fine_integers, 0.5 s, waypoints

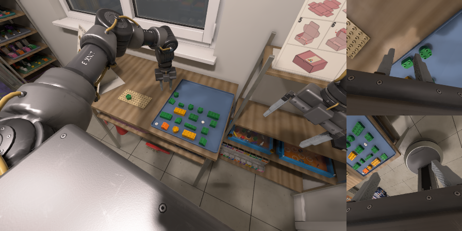R 468 -131 286, -5 21 -98, -32 -93 -18, 110. L 637 394 76, 0 0 -100, 63 -77 0, 40. Camera 115 38 624, 53 31 -79, 51 -86 0
46801,-13087,28580,-28991,4730,1228,11000,63677,39434,7552,29575,10593,-34,4010

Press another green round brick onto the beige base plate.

46820,-13056,28615,-28985,4731,1228,11000,67057,34524,5334,31364,2240,-49,4010
